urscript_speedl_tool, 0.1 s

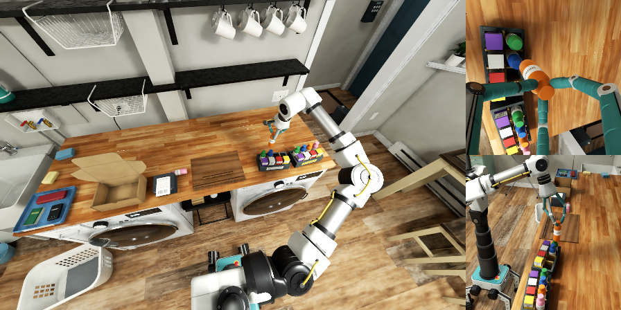R 235 646 627, 3 93 36, 34 -35 88, 19, tips 0 -15 198, 15 8 199, -14 8 199. Camera 1935, 0 80 59, 100 0 0

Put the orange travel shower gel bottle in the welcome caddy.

speedl(in_tool([-0.095, -0.006, 0.069, 0.05, -0.10, 0.18]), a=5)
rq_move(249)
set_thumb([0.000, 0.000, 0.000])
set_index([0.000, 0.000, 0.000])
set_middle([0.000, 0.000, 0.000])
